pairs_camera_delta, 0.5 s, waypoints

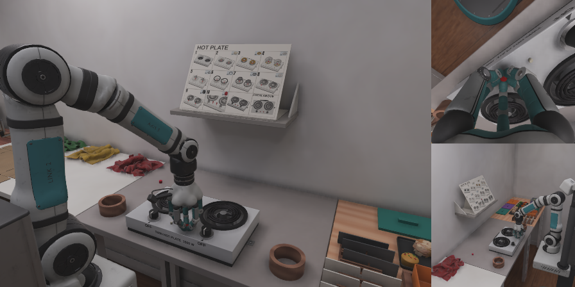R -91 252 893, 1 94 33, 46 -30 84, 11, tips 0 -11 147, 12 -3 147, 8 13 147, -9 12 147, -13 -4 147. Base. Camera 609, -1 -94 -33

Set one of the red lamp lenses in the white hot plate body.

position x=+0 y=+0 z=+0 grip=+2 thumb thumb_x=+0 thumb_y=-1 thumb_z=+0 index index_x=+1 index_y=+0 index_z=+0 middle middle_x=+1 middle_y=+1 middle_z=+0 ring ring_x=-1 ring_y=+0 ring_z=+0 little little_x=+0 little_y=-1 little_z=+0 | base forward=+0 left=+0 turn_left=+0.0
